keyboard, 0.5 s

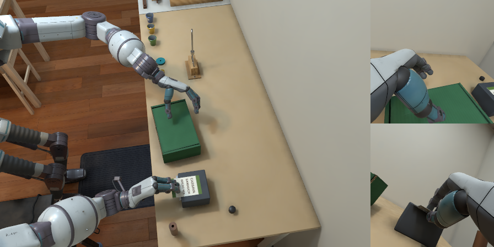R -73 998 360, 86 49 12, 48 -87 9, 0, tips 22 49 153, 30 69 154, 5 69 155. L -38 943 679, 18 71 -68, -98 9 -16, 96, tips 21 0 153, 30 -116 155, 5 -116 154. Base. Camera 1079, -2 84 55, 100 3 0

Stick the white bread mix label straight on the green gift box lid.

R> a1 r11 L> r1 w3 i1 e2 l1 x11 thumb 0 -7 0 index 0 6 0 middle 0 7 0
